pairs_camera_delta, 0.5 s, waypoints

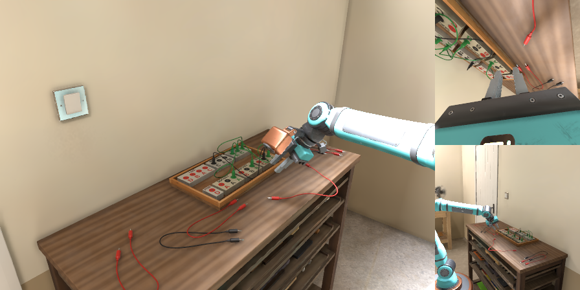R 197 67 1079, -56 65 51, 32 74 -59, 24. Base. Camera 632, -1 -91 -41

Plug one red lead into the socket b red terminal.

position x=+12 y=+76 z=+18 rotation rx=-27.9 ry=+14.2 rz=+21.8 | base forward=+0 left=+0 turn_left=+0.0
